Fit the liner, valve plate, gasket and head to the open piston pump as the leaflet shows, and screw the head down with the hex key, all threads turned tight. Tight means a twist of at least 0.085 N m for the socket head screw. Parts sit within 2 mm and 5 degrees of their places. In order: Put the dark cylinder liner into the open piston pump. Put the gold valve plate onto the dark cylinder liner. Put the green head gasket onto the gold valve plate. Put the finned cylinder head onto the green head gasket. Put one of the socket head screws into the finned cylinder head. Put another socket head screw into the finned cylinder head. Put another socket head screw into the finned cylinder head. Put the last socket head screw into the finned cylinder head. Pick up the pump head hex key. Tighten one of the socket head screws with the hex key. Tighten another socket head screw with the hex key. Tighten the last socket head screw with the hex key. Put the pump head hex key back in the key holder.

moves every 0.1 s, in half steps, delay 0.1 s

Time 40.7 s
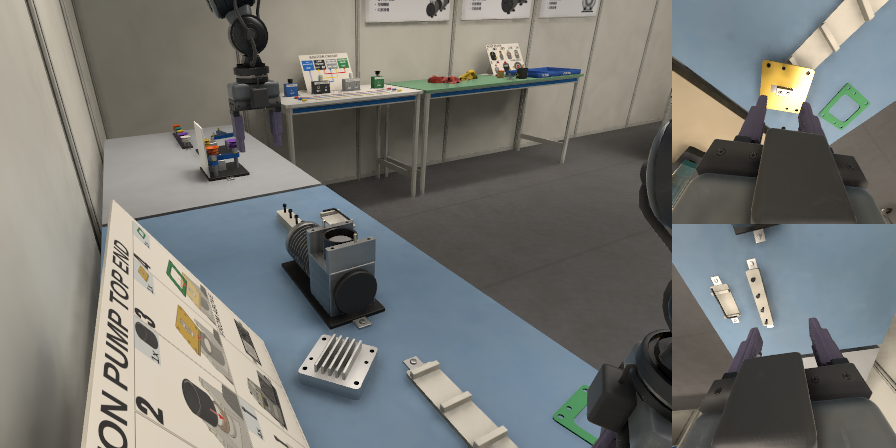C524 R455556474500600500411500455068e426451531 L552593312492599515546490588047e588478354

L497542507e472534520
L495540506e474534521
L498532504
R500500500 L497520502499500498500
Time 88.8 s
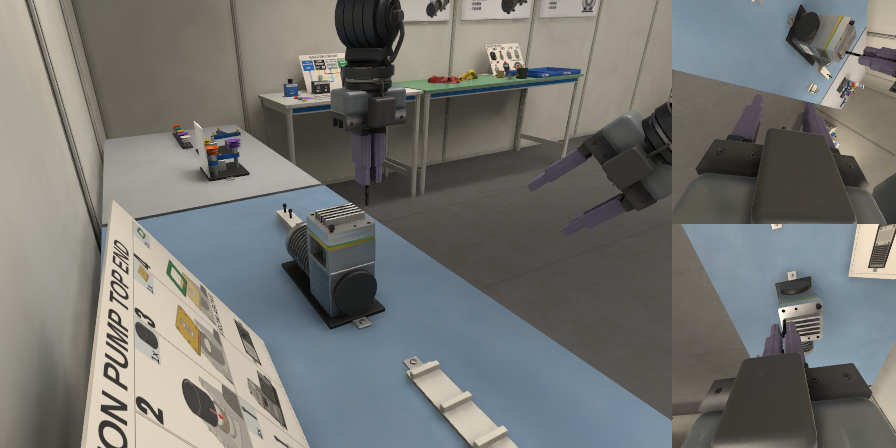C524 R508553402500600500411500455009e457452445 L564554378447571546447429547058e656457368

hold
R500502500
R500500500
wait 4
R500504500
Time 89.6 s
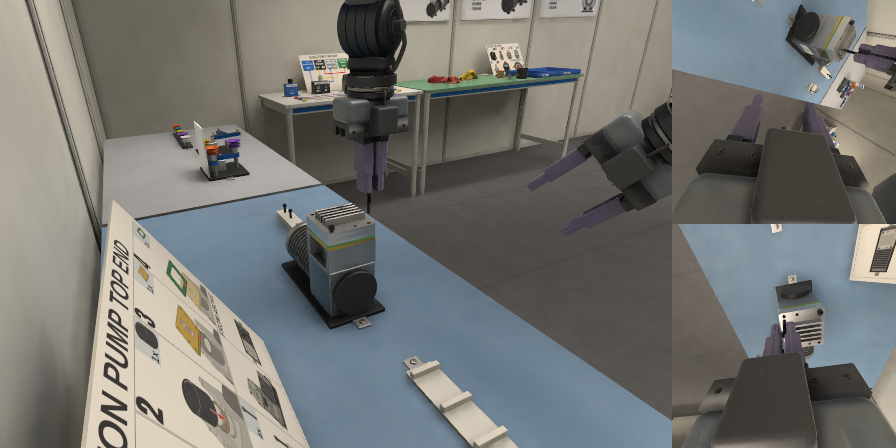C524 R508555401500600500411500455009e458453445 L564554378447571546447429547058e656457368

R500510500
R501516502
R501518502
R500516500
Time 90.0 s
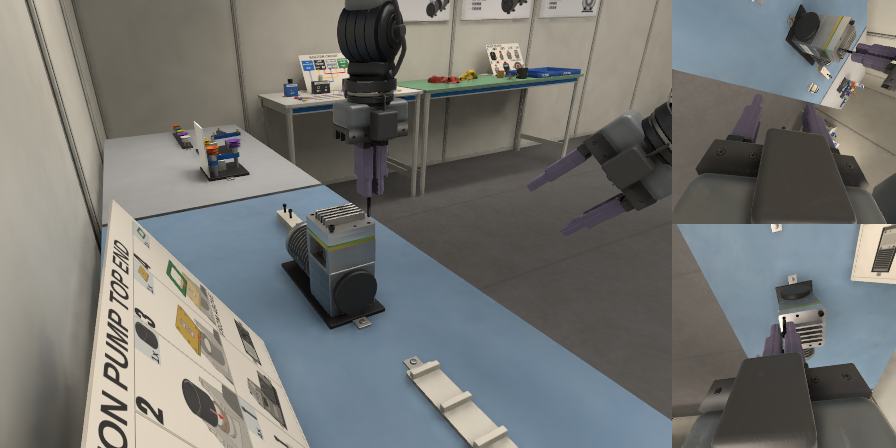C524 R508556402500600500411500455009e459455445 L564554378447571546447429547058e656457368

R500514500
R500510500
R500506500
R498502501502502499500
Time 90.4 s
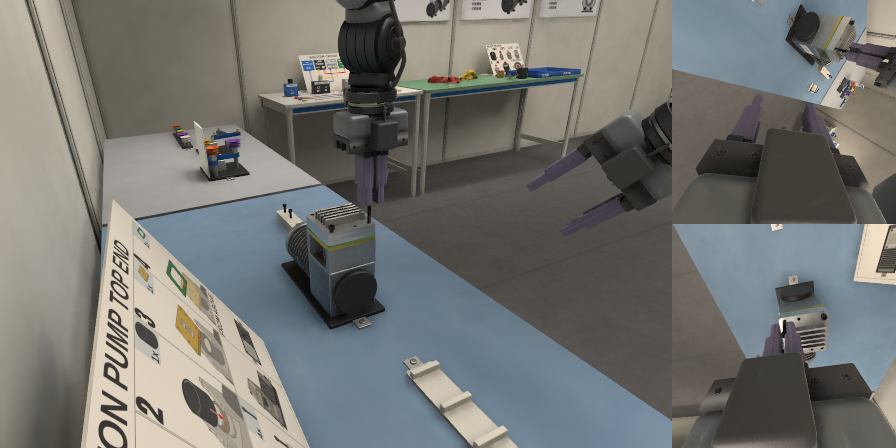C524 R508560402500600500411500455009e459457444 L564554378447571546447429547058e656457368

hold
R500500500500500500500
hold
hold
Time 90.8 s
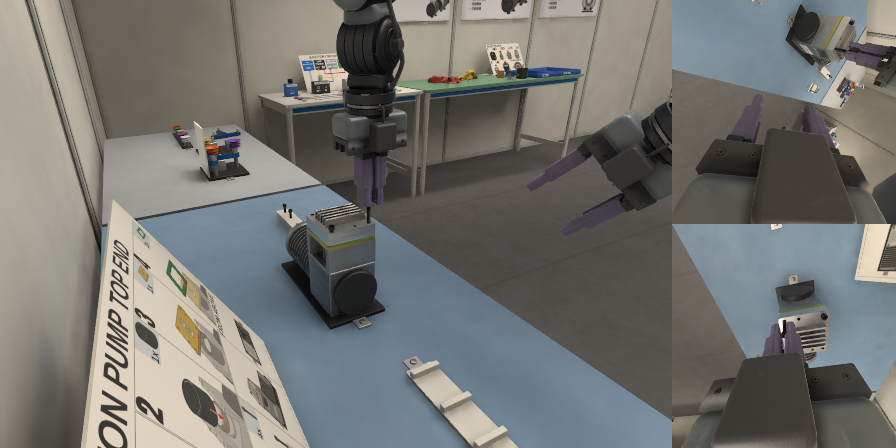C524 R508560402500600500410500456009e459457445 L563554378447571546447429547058e656457368

R500504500
R500510500
R500516500
R500520500
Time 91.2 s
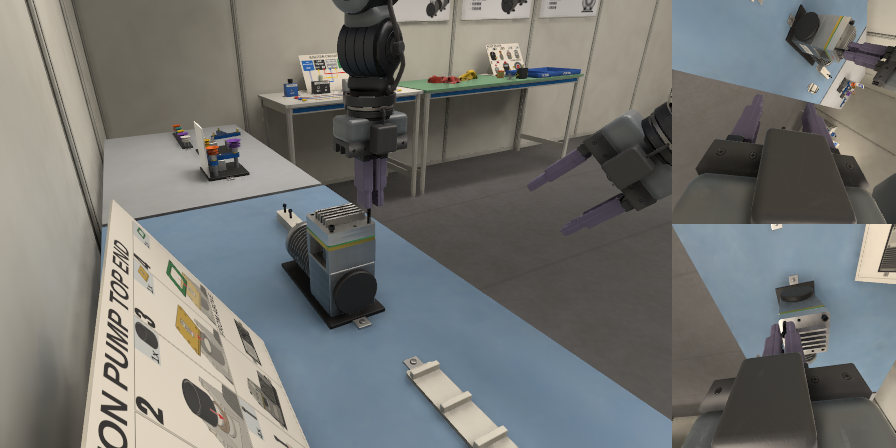C524 R508561402500600500410500456009e459458444 L563554378447571546447429547058e656457368

R500520500
R500516500
R500512500
R500510500
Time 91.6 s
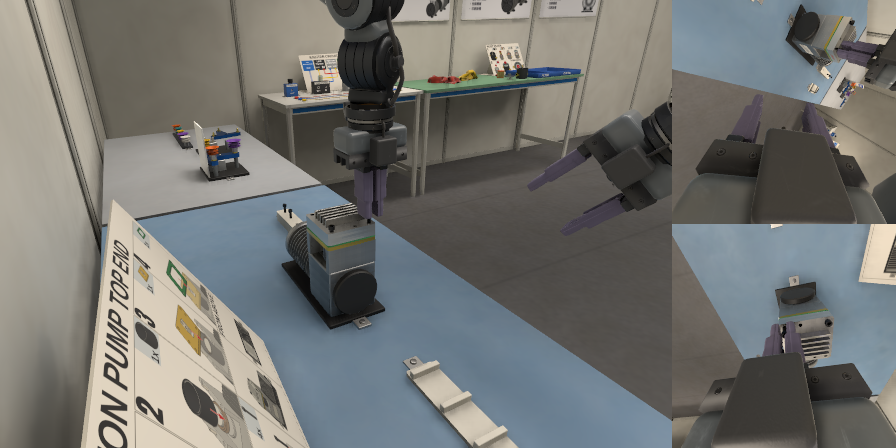C524 R508566402500600501410500456009e460460444 L564554378447571546447429547058e656457368

R500506500
R500504500
hold
hold
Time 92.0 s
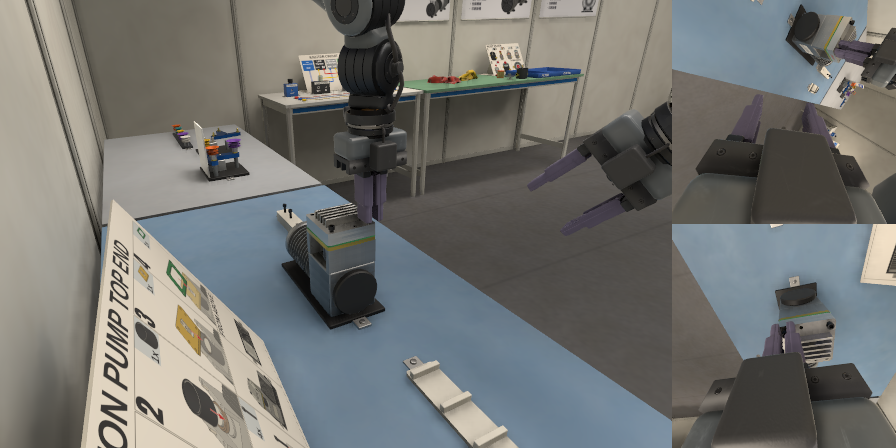C524 R508567402500600500410500456009e461461444 L564554378447571546447429547058e656457368

hold
R500502500
R500504500
R500506500
R500506500
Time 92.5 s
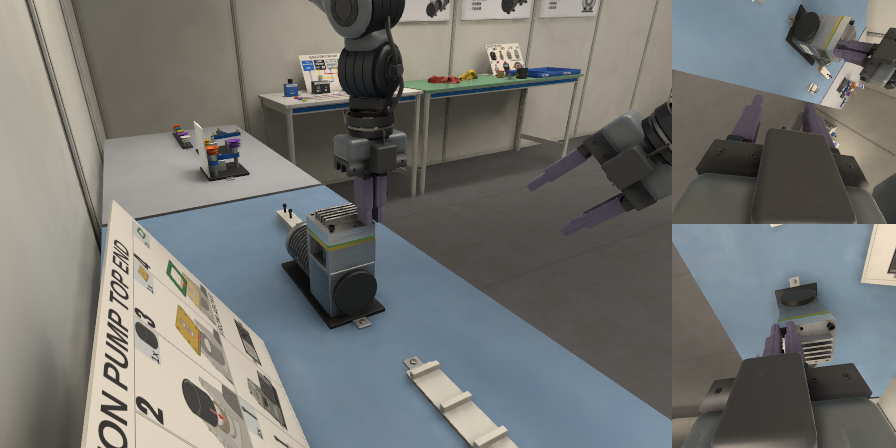C524 R508568402500600500410500456009e461462444 L564554378447571546447429547058e656457368

hold
hold
R500502500500500500511
R500500500
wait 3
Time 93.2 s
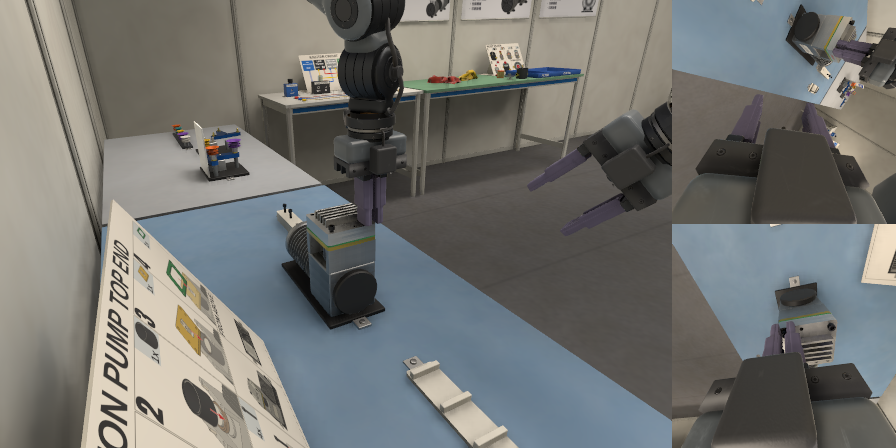C524 R508568402500600501410500456013e461462444 L564554378447571546447429547058e656457368

hold
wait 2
R498492501
R496480505500500500506
R490468520e477474512
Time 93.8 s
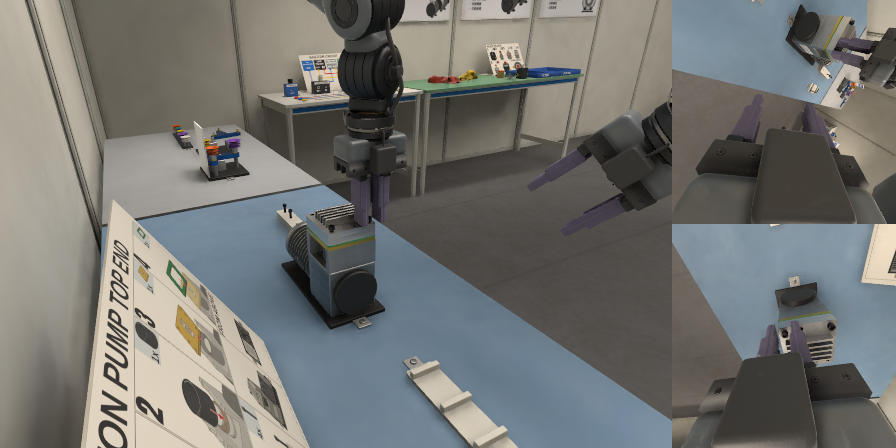C524 R508568402500600501410500456020e461462444 L564554378447571546447429547058e656457368

R481462538e465466520
R468472562
R460486581
R455502594
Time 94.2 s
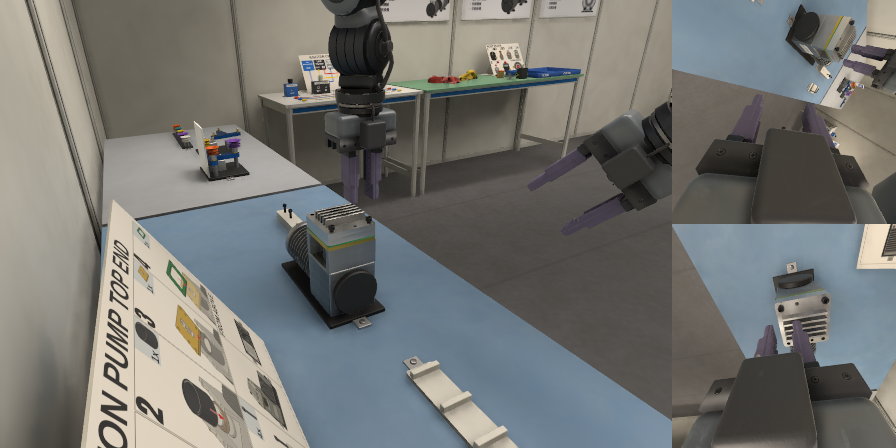C524 R504561410500600500410500456026e453456449 L564554378447571546447429547058e656457368

R454512597
R455520599e447500567
R456526596
R455528594
